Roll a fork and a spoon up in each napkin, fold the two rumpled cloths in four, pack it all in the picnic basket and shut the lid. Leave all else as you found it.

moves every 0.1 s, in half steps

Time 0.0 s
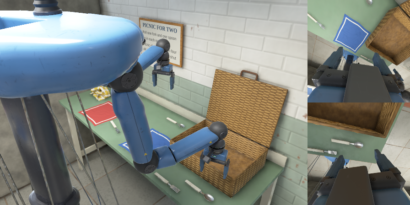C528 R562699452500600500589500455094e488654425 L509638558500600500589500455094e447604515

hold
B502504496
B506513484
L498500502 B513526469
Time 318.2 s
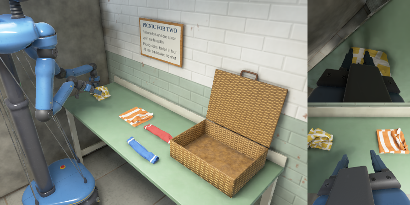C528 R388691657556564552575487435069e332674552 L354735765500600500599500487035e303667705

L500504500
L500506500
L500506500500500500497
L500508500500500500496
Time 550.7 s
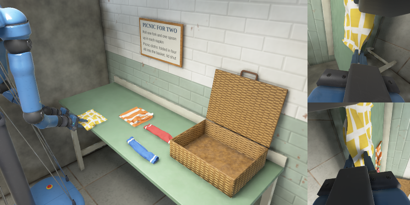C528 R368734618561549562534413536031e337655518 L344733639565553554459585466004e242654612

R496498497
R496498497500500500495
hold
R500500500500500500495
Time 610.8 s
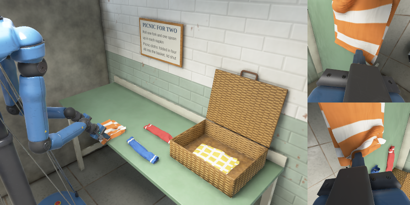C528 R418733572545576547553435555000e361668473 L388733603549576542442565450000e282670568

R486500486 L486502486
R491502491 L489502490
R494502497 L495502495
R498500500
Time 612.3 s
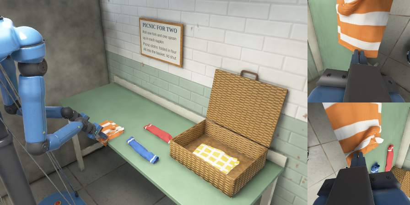C528 R414730569545576546553435555004e361667469 L386730600549576543443565450006e279669568

R491480495502500498512 L497480492500498498510
R484488487503500496500 L490488486503498496500
R477496480503500496513 L481496481505500497513
R473502476505500497500 L475502476503500496500
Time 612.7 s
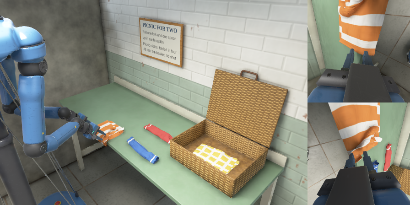C528 R411727567547575547552433554029e361666464 L384727597550574545445567451029e276668569

R472506474505500495514 L472506474503500494514
R475508476505500495500 L475508474505500495500
R481514481507500495516 L481514479505500495515
R490522488507500495500 L489522490505500495500
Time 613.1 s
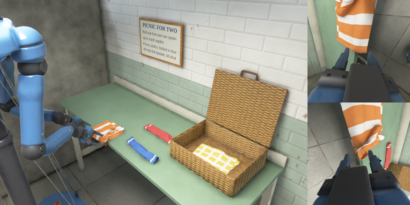C528 R405730561550570551549428550058e363663457 L378730591554570547448572453058e270667572

R496528499507500495517 L498528498507500493517
R501530504507500493500 L504530503507500493500
R505532505507500493515 L505532505505500493515
R507530505507500493500 L507530505505500493500
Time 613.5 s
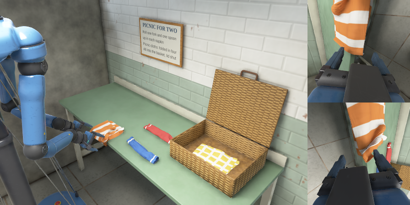C528 R406737562554564555545423546088e364664458 L379737592557564551452577457087e272667572

R509526507505500493500 L509526507507502493503
R514518512505500495500 L512516512505500493500
R519508519505500495500 L517508519505500495500
R523504522505500495500 L523504524505500495500
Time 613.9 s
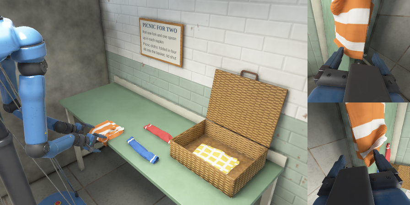C528 R409740565557559557541420543088e364666462 L382740595561559553456581461090e276668571

R525502524505500497503 L525502524505500495500
R525500524505500497500 L525500524505500497500
R523500522505500495500 L523500522505500497500
R518500517 L518500517503500496500
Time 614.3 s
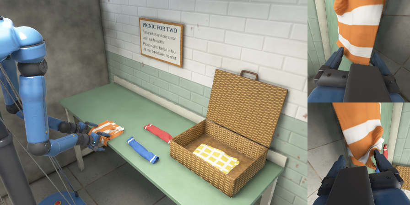C528 R414741570558556559539417540090e363667468 L387741600562556555458583463090e280669570

R513500510502500498500 L512500512
L505500505502500498500
R500500500
L500498500500500500500
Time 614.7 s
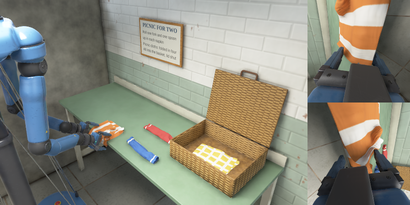C528 R415741571559555560538416539091e363668470 L389741601563554556459584464090e282670569

hold
hold
hold
R503496505500500500495 L504498503500500500494
R507494507 L505496505
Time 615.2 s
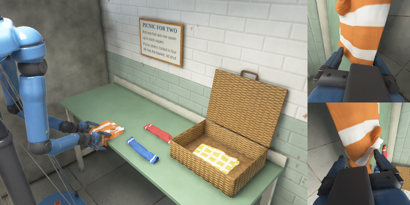C528 R416741572559555560538416539091e363668470 L389740602563554555459584464090e282670569

R507492507500500498500 L505494505
R504490503 L503490505500500500495
R498488498502500498500 L498488498502500498495
R493488493502500498495 L491488493502500498495
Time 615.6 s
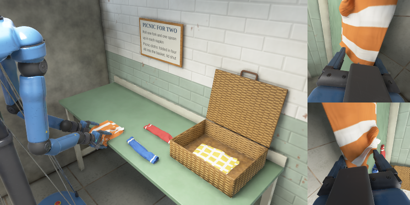C528 R416738572559554560537416538081e363668470 L389738602563553556460585465076e282669569

R489490490503500496500 L489490490502500498495
R491490491505500497495 L489492492503500496495
R491492493 L491492493503500496495
R493492495502500498495 L493492493502500498495
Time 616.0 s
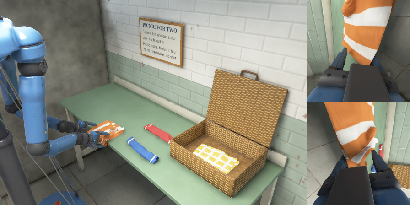C528 R414736570560551561536414537071e363667466 L387736600564551557462586466066e279669570

R495494495 L495494495502500498495
R497494495502500498495 L497494495500500498495
R497494495 L497494495500500498495
R496494497500500500495 L496494497500500500495
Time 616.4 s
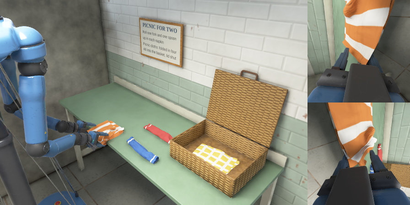C528 R413735569561550562535413536061e363666465 L386735599565550557463587467056e277669570

R496494497 L496494497500500500495
R497494495500502500495 L496494497500500500495
R497496495 L496496497500500500495
R496496497500500500495 L496496497500500500495
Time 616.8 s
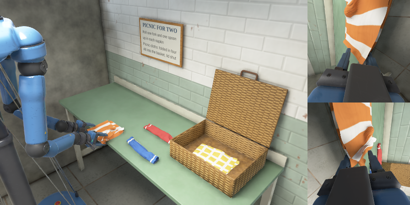C528 R412734568561550561535413535051e363666463 L385734598565550557462586467046e276669571

R496496497 L496496497500500500495
R497496495500500500495 L497498495500500500495
L497498495500500500495
R498498498500500500495 L496498497500500500495
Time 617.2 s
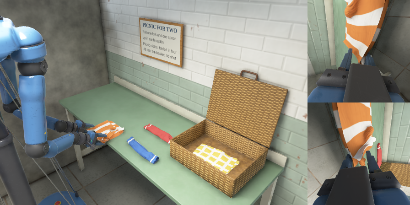C528 R412733568561550561535413536041e364666462 L385733598565550557462586467036e275668571

L498500500500500500495
R498500500500500500495 L500500500500500500495
L500498500500500500495
R500500500500500500495 L500498500500500500495
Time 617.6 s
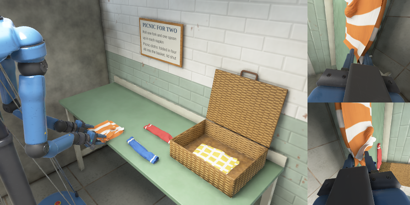C528 R412733567561550561535413536031e364666462 L384733598565550557462586467026e275668571

L498500500500500500495
R498500498500500500495 L498500500500500500495
L500500500500500500495
R500498500500500500495 L500498498500500500495
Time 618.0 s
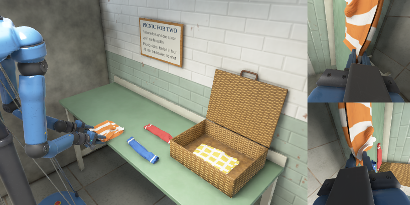C528 R411733567561550561535413536021e364665462 L384733598565550557462586467016e275668571

L500498500500500500495
R500500500500500500495 L500500500500500500495
L500500500500500500495
R500500500500500500495 L500500500500500500497
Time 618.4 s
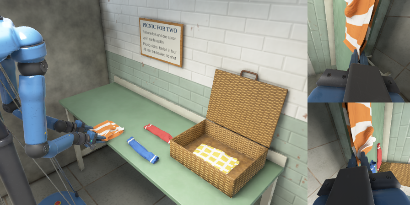C528 R411733567561550562535413536011e364665462 L384733597565550557462586467007e275668571

hold
R500500500500500500497 L500500500500500500497
hold
R500500500500500500497
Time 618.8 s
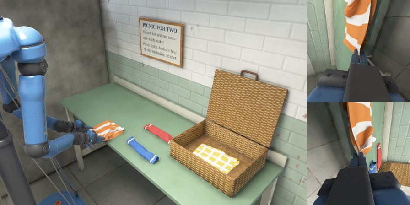C528 R411733567561550562535413535005e364665462 L384733597565550557462586467007e275668571

hold
hold
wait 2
R500496500498500502505 L500494500
R502488502495500503500 L500486500498500502500
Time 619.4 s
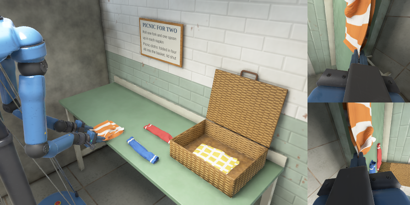C528 R411733567561550562535413536005e364665462 L384733597565550557462586467007e275668571

R504478503493500505500 L502478502495500505500
R507470507493500507500 L503470505493498509500
R511462510491500509500 L507462507492498511500
R512456512488500510500 L511456510490500511500
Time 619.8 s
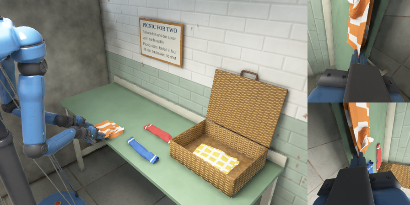C528 R413728568559556559539417540005e362665462 L385728598562556555458583463007e273668570

R514456514488500510500 L514454514488500510500
R514456514488500510500 L514456514490500511500
R512460512490500511500 L512460512492500511500
R509468509493500509500 L511468510493500509500
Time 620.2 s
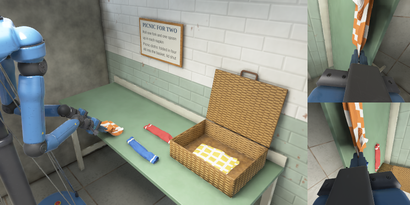C528 R416718571553565554546424547005e360666465 L388718601557565550451576457007e276668568

R507478507493500505500 L507478507495500505500
R505486505495500503500 L505484505497500504500
R502492502 L502492502498498502500
hold
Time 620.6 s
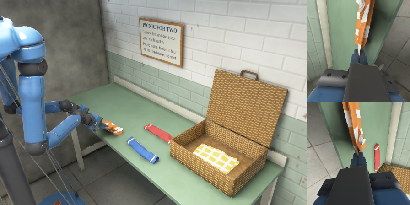C528 R417714573551569551549428549005e360667468 L389713602554569548448572454007e278669568

L500500498500500500500
hold
hold
hold
R504494503 L501494504
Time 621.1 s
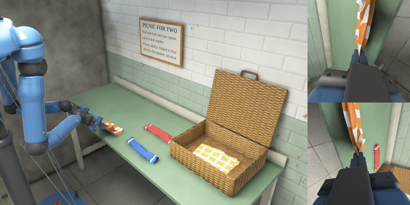C528 R417714573551569551549428549005e360667468 L389713602554569548448572454007e278669568

R507486505498500502500 L505486507498500502500
R513474510 L511474510
R516464514498500502500 L516466514498500502500
R521454519497500504500 L519456519497500504500
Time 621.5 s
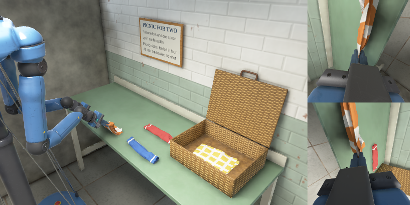C528 R419708575550571550549429550005e361668471 L391708604553570547448571453007e281669568

R523450522 L523448524497500504500
R525446524498500502500 L525446524497500504500
R525446522497500504500 L523446522
R521444519 L521444519498500502500
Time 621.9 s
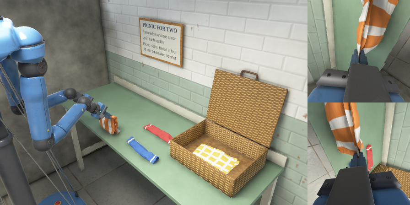C528 R425697580548573549551431552005e363670480 L397697609552572546446569452007e289670568

R520442517498500502500 L519442519498500502500
R516442514 L516440516
R514440512498502502500 L512440512500500502500
R512438512 L511438510
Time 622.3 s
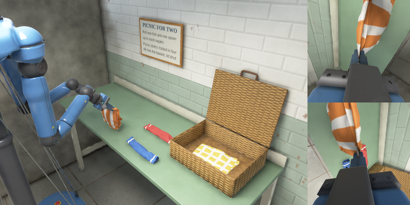C528 R428685583548573548552432552005e368670489 L400685613551573545445568452007e298670570

R511440510498500502500 L511438510498500502500
R509446507 L509446509
R507454507 L507454507
R505468505 L503468505500498502500
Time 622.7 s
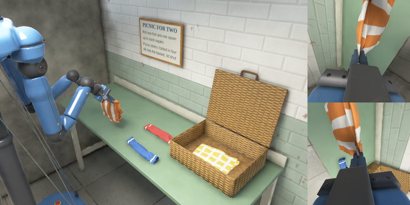C528 R431671585547574548552433553005e372670497 L402671615551574544444567451007e307670572

R504480503 L502480502
R502490502 L502490500500500500500
R500496500 L500496500
hold
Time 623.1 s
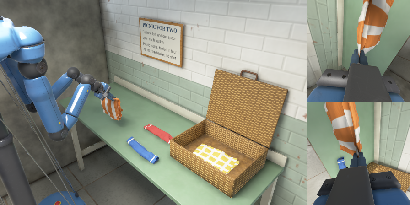C528 R431669586547574547553433553005e373670499 L403669615550574544444567451007e309669573

hold
hold
hold
R500496500 L500496500
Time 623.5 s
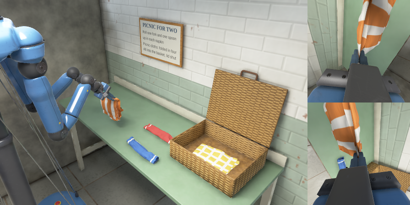C528 R431669586547574547552433553005e373670499 L403669615550574544444567451007e309669573

R500484500e500484500 L500484500e500484500
R500468500e500466500 L500466500e500466500
R498456498e502458502 L500456500e502458500
R498452498e503460505 L498454500e504460501
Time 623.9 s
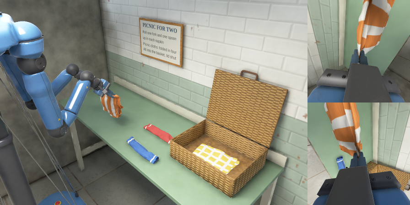C528 R431664586547574547553433553005e373664499 L403663615550574544444567451007e310663573

R500454500e501460504 L498456500e502460500
R500466500e498460498 L500466500e496460499
R500484500e497472493 L500484500e494472499
hold
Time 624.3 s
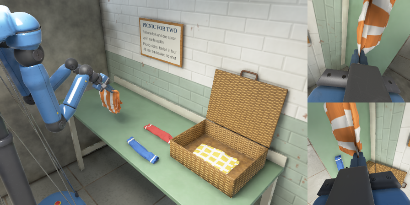C528 R431655586547574547553433553005e373656499 L403655615550574544444567451007e309655573

hold
hold
hold
hold
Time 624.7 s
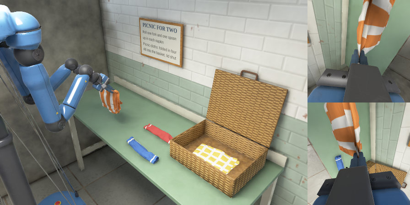C528 R431655586547574547553433553005e373656499 L403655615550574544444567451007e309655573

hold
hold
hold
hold
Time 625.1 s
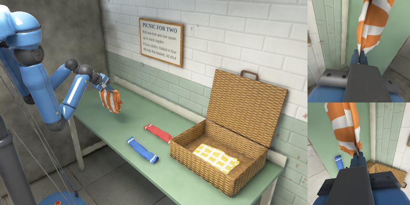C528 R431655586547574547552433553005e373656499 L403655615550574544444567451007e309655573

hold
hold
hold
hold
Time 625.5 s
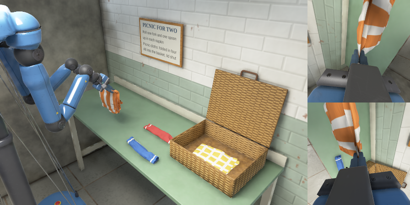C528 R431655586547574547552433553005e373656499 L403655615550574544444567451007e309655573

hold
hold
hold
hold
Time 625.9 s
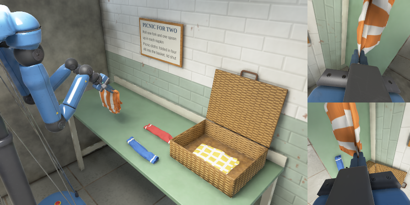C528 R431655586547574547552433553005e373656499 L403655615550574544444567451007e309655573

hold
hold
hold
hold
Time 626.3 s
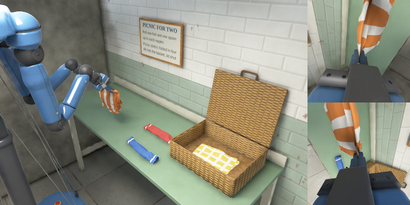C528 R431655586547574547552433553005e373656499 L403655615550574544444567451007e309655573

B500499500
B501495500
B503488500
B505482500
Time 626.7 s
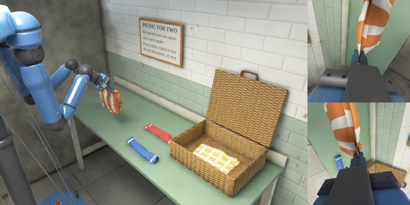C528 R432655585547574547552433553005e375656498 L403655615550574544444567451007e311655572

B506476500
B507470500
B509464500
B510459500
